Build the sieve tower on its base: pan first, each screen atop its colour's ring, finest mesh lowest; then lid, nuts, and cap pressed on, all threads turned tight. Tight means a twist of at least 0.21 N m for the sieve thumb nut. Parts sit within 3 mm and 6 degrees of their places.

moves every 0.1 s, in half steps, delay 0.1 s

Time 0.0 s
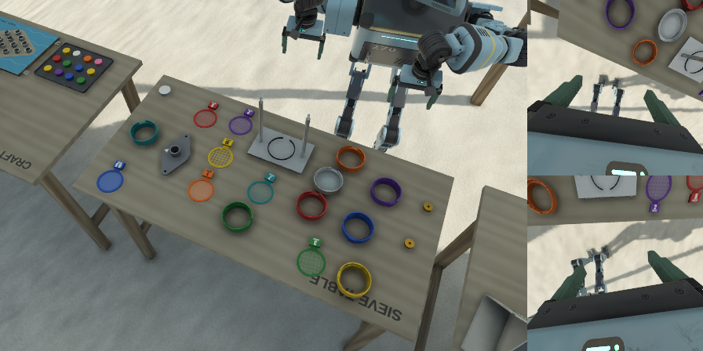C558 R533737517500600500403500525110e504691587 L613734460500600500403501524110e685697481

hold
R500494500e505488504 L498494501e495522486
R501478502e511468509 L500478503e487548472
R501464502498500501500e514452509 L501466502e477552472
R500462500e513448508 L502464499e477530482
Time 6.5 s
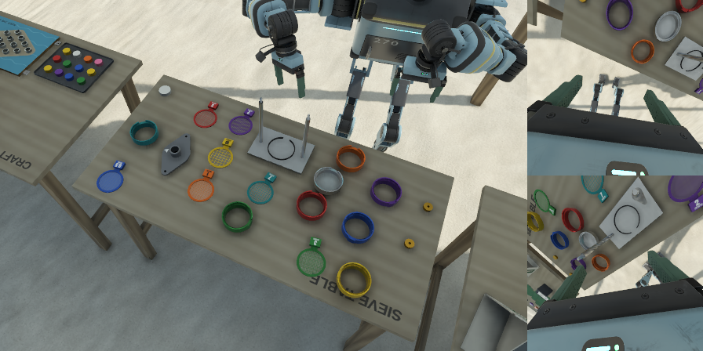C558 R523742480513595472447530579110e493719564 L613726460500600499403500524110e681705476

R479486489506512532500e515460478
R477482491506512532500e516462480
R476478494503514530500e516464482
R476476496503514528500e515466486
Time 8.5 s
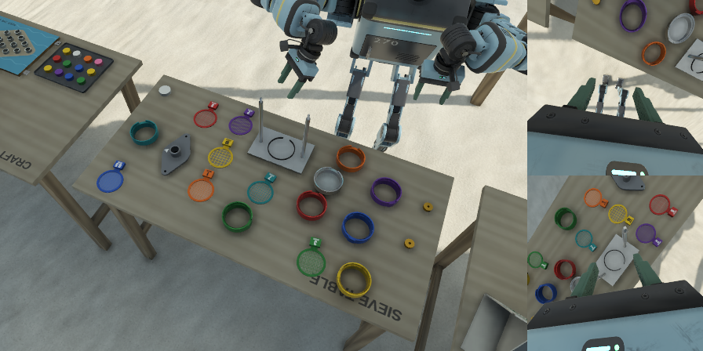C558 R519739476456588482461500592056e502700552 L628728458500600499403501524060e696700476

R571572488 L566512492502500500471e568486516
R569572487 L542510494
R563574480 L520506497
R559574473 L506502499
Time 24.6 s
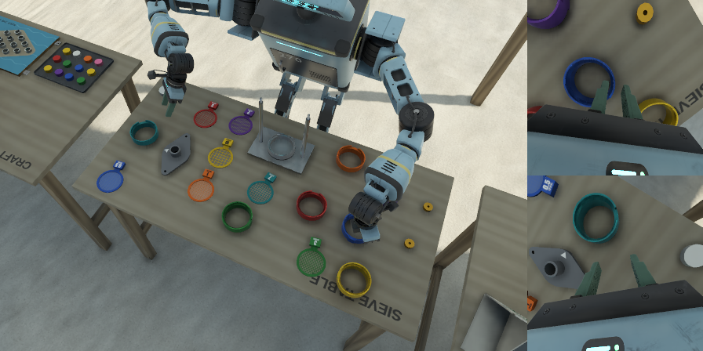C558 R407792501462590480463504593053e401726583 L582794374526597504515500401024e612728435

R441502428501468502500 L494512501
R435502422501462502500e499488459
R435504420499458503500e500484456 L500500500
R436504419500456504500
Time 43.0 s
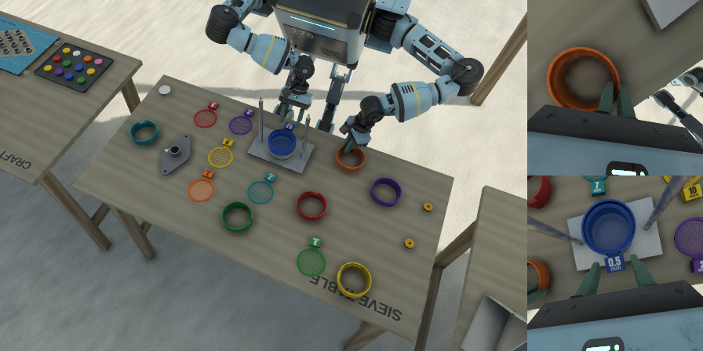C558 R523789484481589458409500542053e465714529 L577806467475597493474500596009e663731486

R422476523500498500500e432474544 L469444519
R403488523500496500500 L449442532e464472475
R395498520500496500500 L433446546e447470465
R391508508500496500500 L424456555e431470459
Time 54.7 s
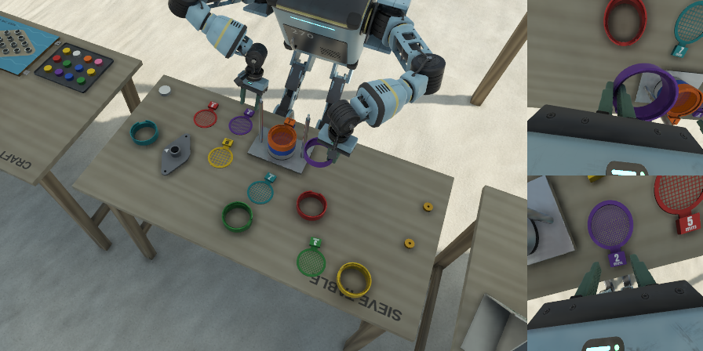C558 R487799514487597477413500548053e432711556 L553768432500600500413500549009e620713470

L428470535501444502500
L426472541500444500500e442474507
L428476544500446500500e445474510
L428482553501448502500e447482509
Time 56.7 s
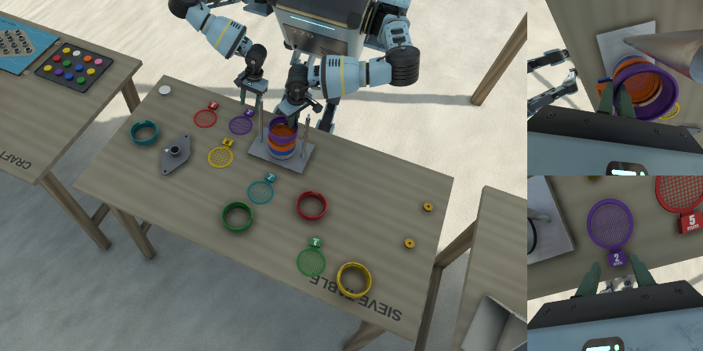C558 R487801514488597478413501549053e432711556 L526779475499600500424499435009e602707472

R498538501 L500516500
R500532500 L502510499
R500522500 L500508500
R500514500 L500508500
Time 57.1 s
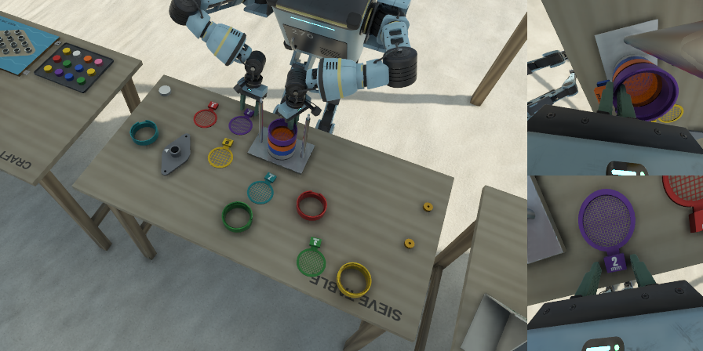C558 R486808514488597478413501549053e431717555 L526782475500600500423500436009e601708472

R500508500 L500508500
R500504500 L500506500
L500504500
hold
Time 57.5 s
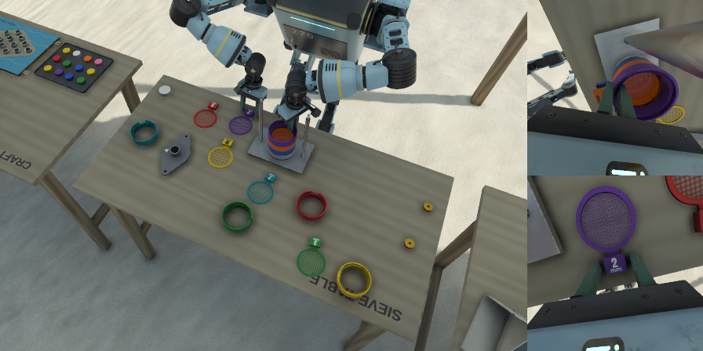C558 R486810514488597478413501549053e431719554 L526783475500600500423500436009e601709472

hold
R500500500500500500460 L500502500500500500540
R500500500500500500460 L500502500500500500540
R500500500502500499460 L500500500500500500540
R500500500502500499464
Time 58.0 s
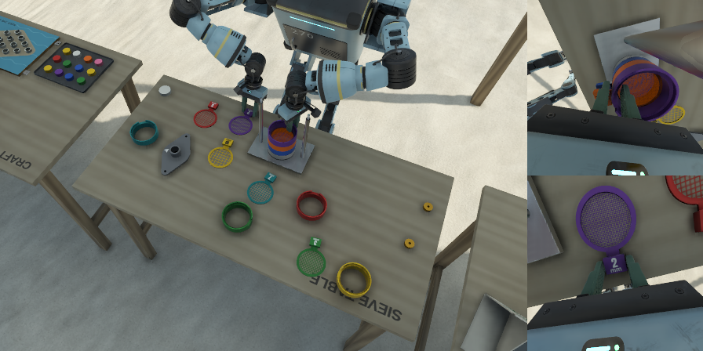C558 R486810514488597478413501549036e431719554 L526784475500600500423500436028e600709472

R500500500500500500500
hold
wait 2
L500498500
L500482500
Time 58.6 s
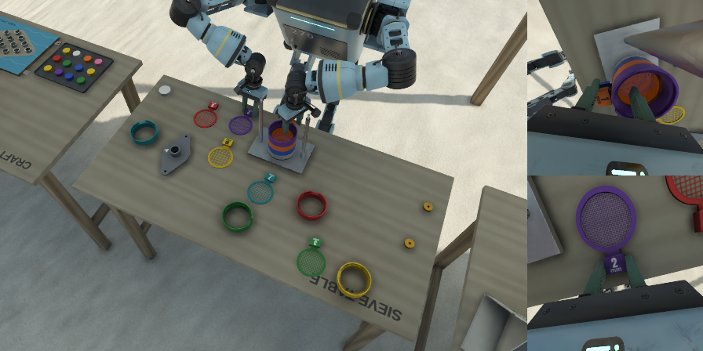C558 R486810514489597478413501549035e431719554 L526784475500600500423500436053e600709472

R500498500 L500464500
R500486500 L503444497
R503468501 L508430490e516462510
R517448499 L516414482499508498500
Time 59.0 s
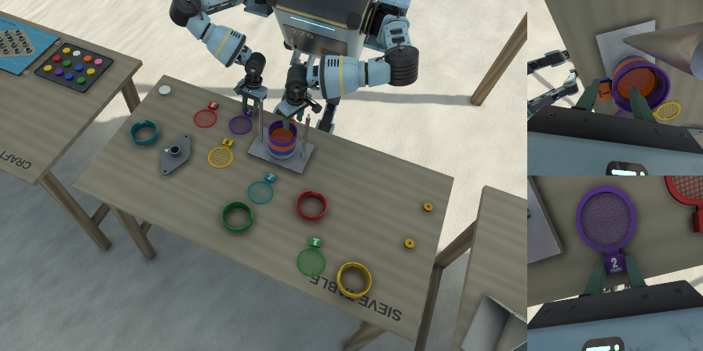C558 R486808514489597478413501549035e431718555 L526776475500600499423500436053e602706472

R531434497e518456492 L522404472497516497500
R548426495500498500500e531450481 L528406461494522496500
R561422494500496500500e538444478 L532410450494528496500
R567424498 L539430440494530496500
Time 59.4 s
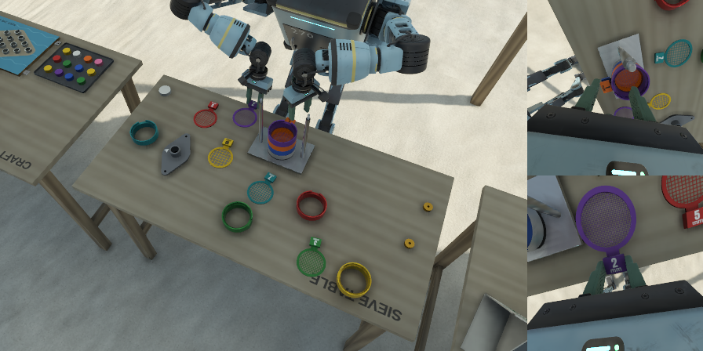C558 R493795514488597478412501548035e435709553 L531756469501600497417499445053e607697475

R569426497502496499500 L541456431493530494500
R574432488 L543492425491532495500
R576440478500496500500 L544524424490534498500e538520491
R576452465500496500500 L547554430490536498500e541528490
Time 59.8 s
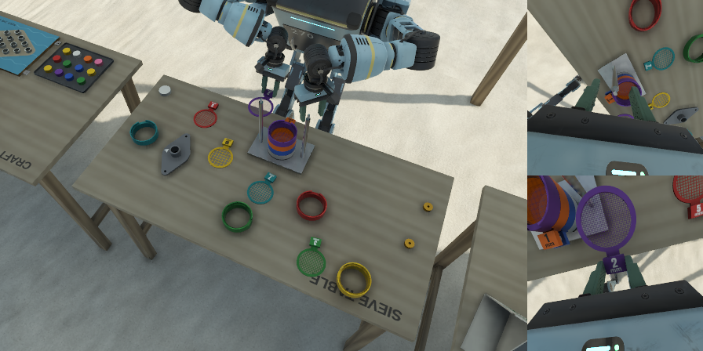C558 R507779512489597478411500546035e445699547 L539746455503600491406500466053e613696475

R571464449500496500500 L548576441489540496500
R554482435 L543590456488540499500
R537494423499498498500e547510467 L538594467489538501500
R519508423499496498500e534516473 L537596474491534500500
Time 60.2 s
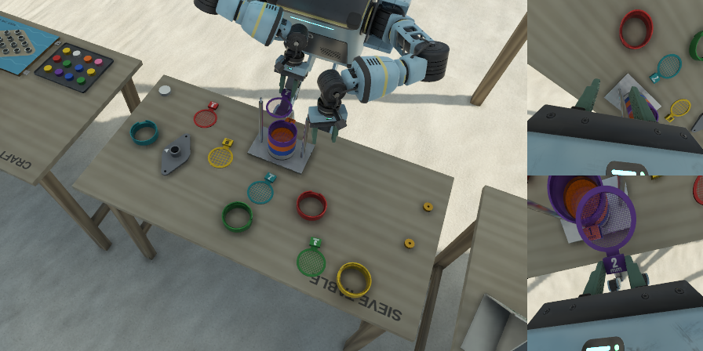C558 R522771502489597478410500544035e459696539 L549761441501599483400500494053e623705473

R504514428 L536598477491532500500
R496514444 L530592479492528502500e530540497
R494512463 L527582481494522501500
R496506482 L521562484496514500500
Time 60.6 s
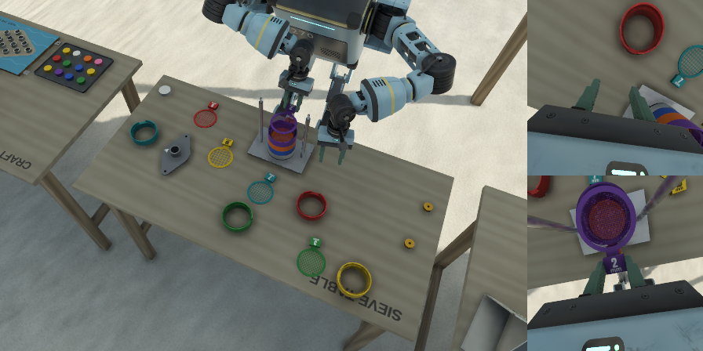C558 R525773486490597478409500542035e465700534 L557783436496597477402500519053e631715472

L514542487498508501500
L507520492
L502506499498500501500
L500500500
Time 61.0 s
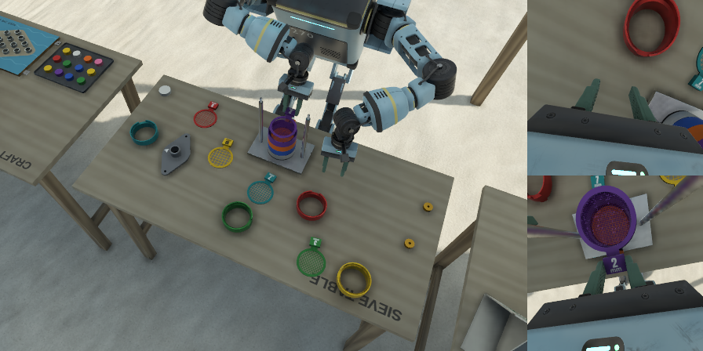C558 R524774484490597477409501542035e465701533 L560792433493597476403500526053e634720472

hold
R500502500
R500510500504500500500
R500518500508500498500
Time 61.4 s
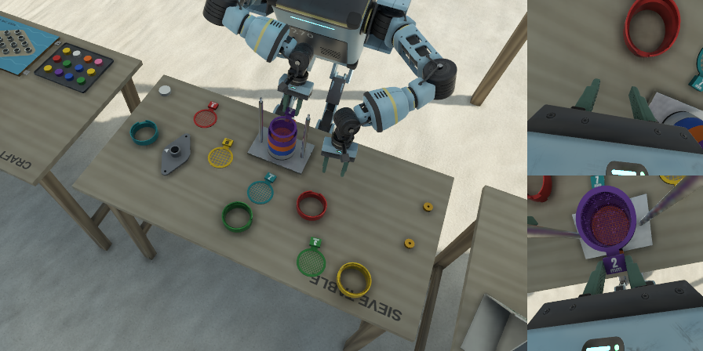C558 R524774484490597478409500542035e465701533 L560792433493597475403500526053e634720472

R500520500505500497500
R500516500
R499512498
R499510498
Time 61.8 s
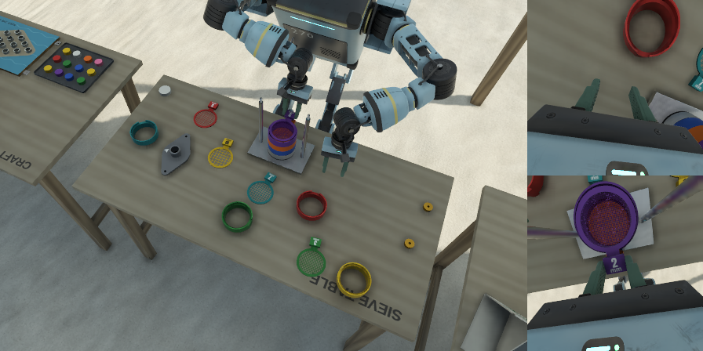C558 R524778484491598481409500542035e465704532 L560792433493597475403500526053e634720472

R499510498498500501500
R500510500495500503500
R501510502493500503500
R501508502495500503500
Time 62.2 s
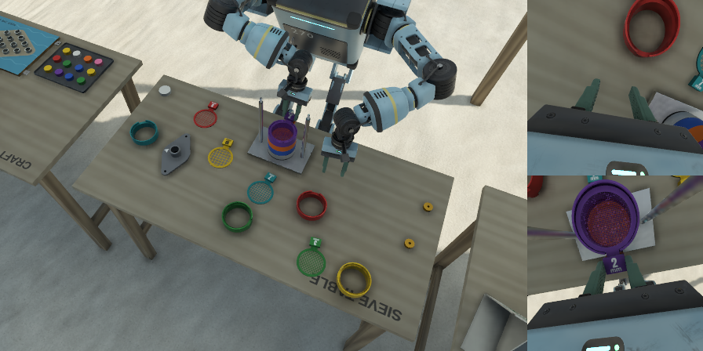C558 R524780484490597479409500542035e465705532 L560792433493597475403500526053e634720472

hold
R500502500
hold
hold
R500502500500500500518
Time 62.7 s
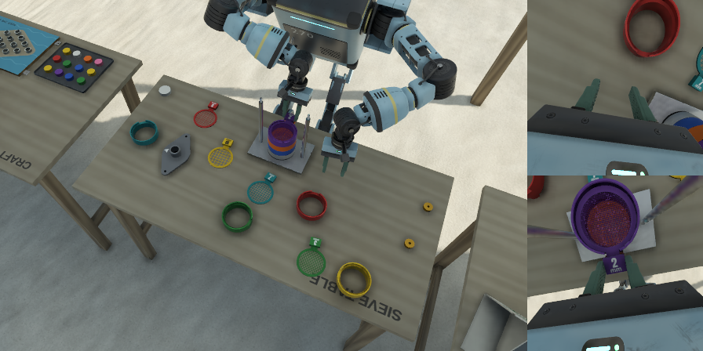C558 R524781484489597477409500542035e465705532 L560792433493597475403500526053e634720472

hold
R500500500
hold
hold
hold
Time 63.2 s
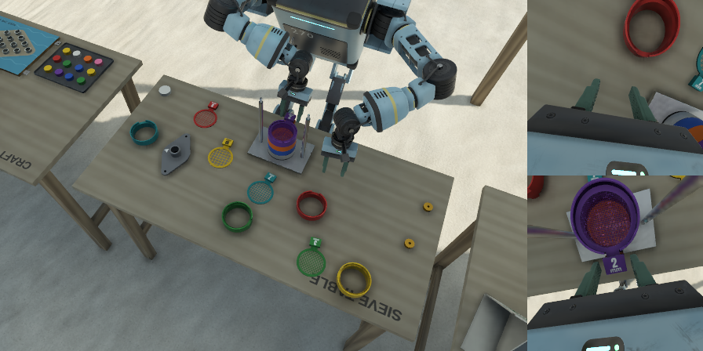C558 R524781484489597477409500542053e465705532 L560792433493597475403500526053e634720472

R500492500
R500476500
R495460494500504500500e503478507
R490450483501512502500e506474508
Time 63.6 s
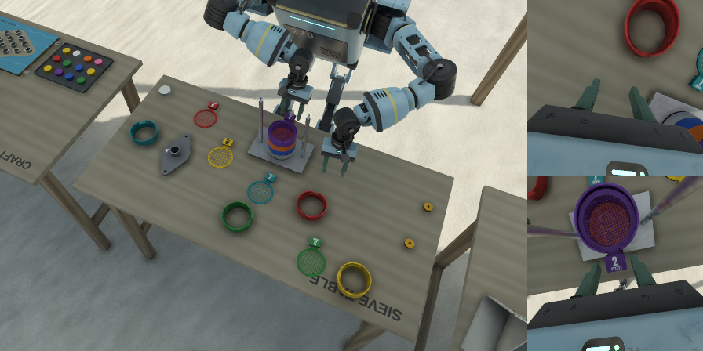C558 R524778484489597477409500542053e465704532 L560792433493597475403500526053e634720472

R481448465500520500500e507480506
R470450444500528500500e513486500
R457458430500536500500e521496493
R450470426500542500500e524504489
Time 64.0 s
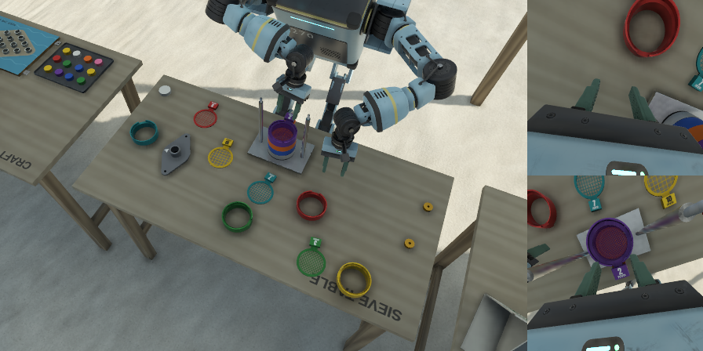C558 R519766474485597479418500558053e467699533 L560792433493597475403500526053e634720472

R443480429500542500500e525510486
R435482435500544500500
R426484444500544500500
R416488453498542501500
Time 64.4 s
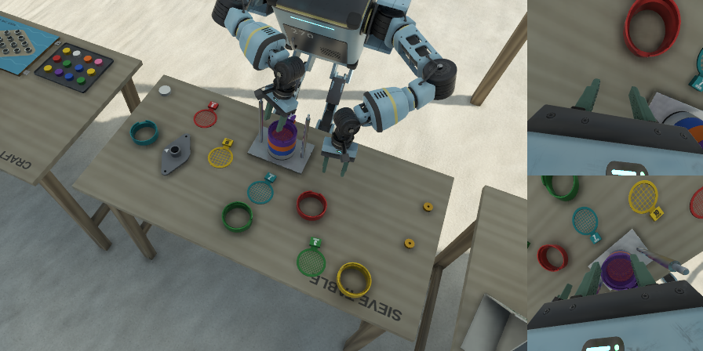C558 R506762459479597486441500581053e472701530 L560792433493597475403500526053e634720472

R415494460498536501500
R423500467500528500500
R438504476500520500500
R455506483498514501500
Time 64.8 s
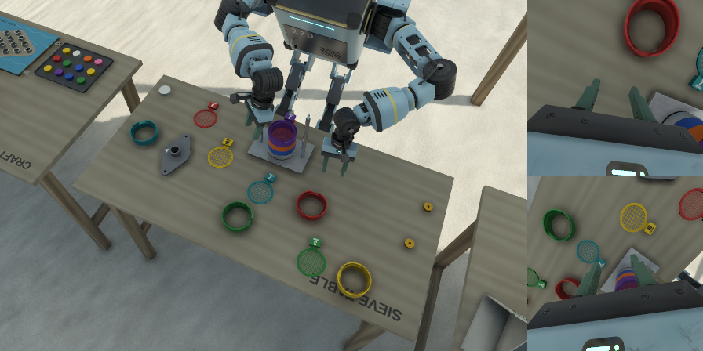C558 R488761451477597491464500593053e474706528 L560792433493597475403500526053e634720472

R473504490
R489502496
hold
R500500500500502500500
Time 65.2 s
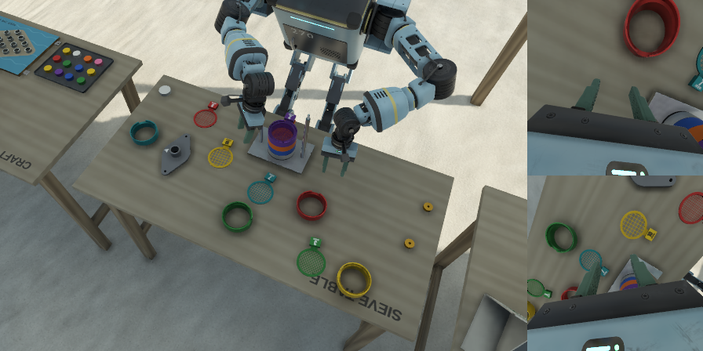C558 R483761449476597491468500595053e474709527 L560792433493597475403500526053e634720472

hold
hold
B503501500
B511505500
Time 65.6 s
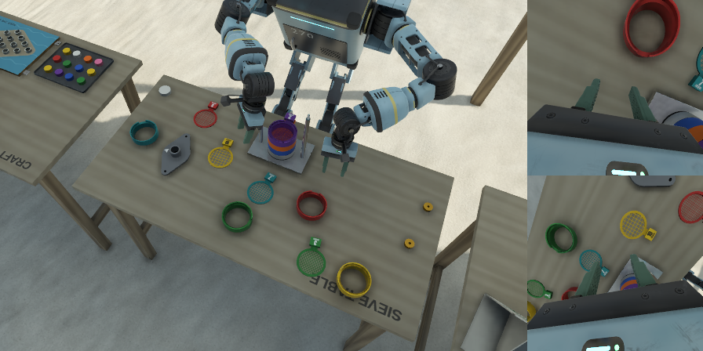C558 R483761449476597492468500595053e474709527 L560792433493597475403500526053e634720472

B523509500
B535514500
B544518500
B551522500
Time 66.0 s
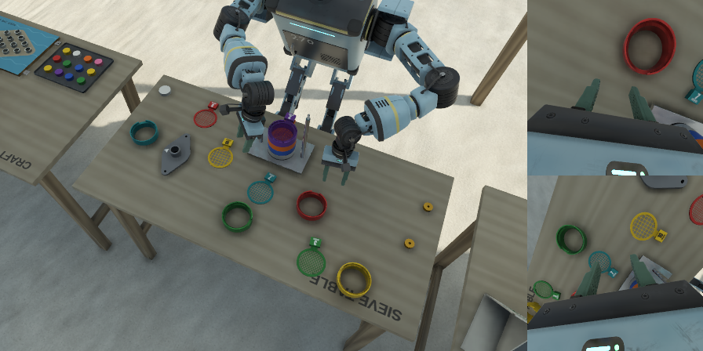C558 R483761437476597491468501595053e474709518 L559792421493596475403500526053e634720462

B556524499
B558524499
B558524500
L498500501 B555523500
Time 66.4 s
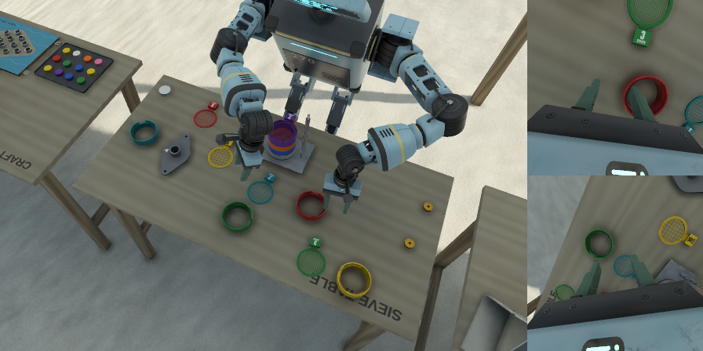C558 R482761413476597492469500595053e473709492 L558792397493597475403500526053e633720436

R501500502 B549520500
B541517500
B531513500
B520508500
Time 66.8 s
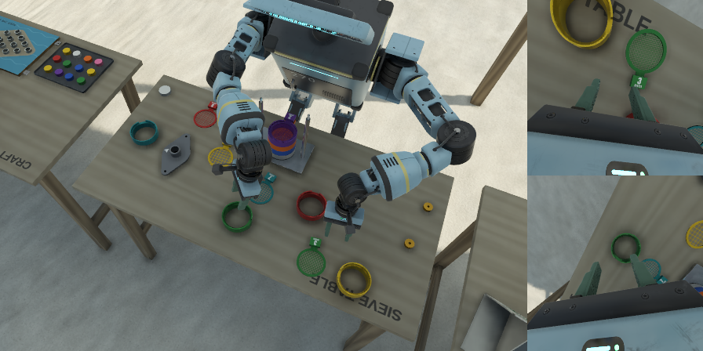C558 R481762389476597492469500595053e472709468 L557793373493597475403500526053e632720412

B508504500
hold
hold
hold
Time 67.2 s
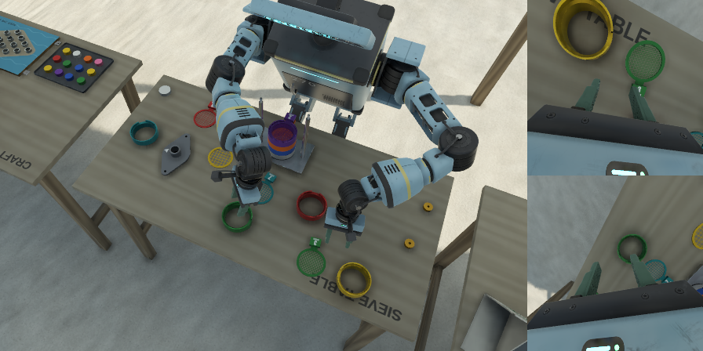C558 R481761384476597492469500595053e472709462 L557792368493597475403500526053e632720406

hold
hold
hold
hold
